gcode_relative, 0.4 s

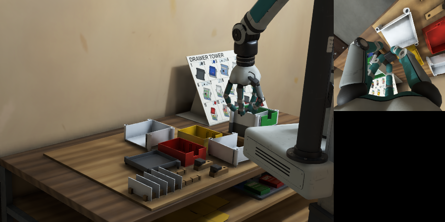R 511 8 987, 5 -11 -99, 92 40 0, 54, tips 0 -37 146, 18 -6 152, 20 28 146, -20 28 146, -18 -6 152. Base. Camera -932 890 1447, 89 -37 -28, -37 -93 5

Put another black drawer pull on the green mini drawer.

G91 G1 X51.1 Y-81.7 Z8.2 A-3.2 B-1.8 C0.0 S54.0
